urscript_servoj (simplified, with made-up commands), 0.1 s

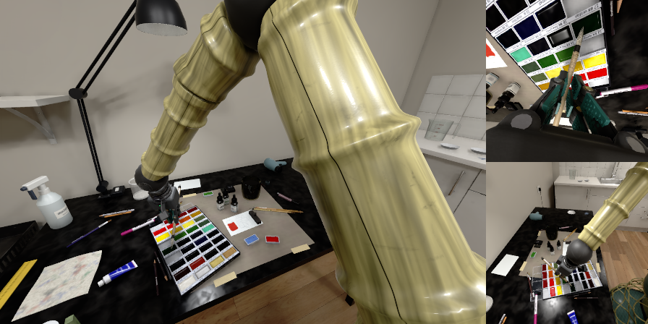R joints 149 -7 30 109 -46 -35 82, 711 53 103, 33 -10 -94, 29 96 0, 10. Torso joints 429. Base. Camera 138 -31 561, 86 -29 -42, -32 -95 0
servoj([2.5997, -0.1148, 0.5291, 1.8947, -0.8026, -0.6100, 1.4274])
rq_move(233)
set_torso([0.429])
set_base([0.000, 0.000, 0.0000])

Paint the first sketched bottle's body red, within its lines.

servoj([2.6102, -0.0993, 0.5323, 1.8884, -0.7905, -0.6394, 1.4096])
rq_move(255)
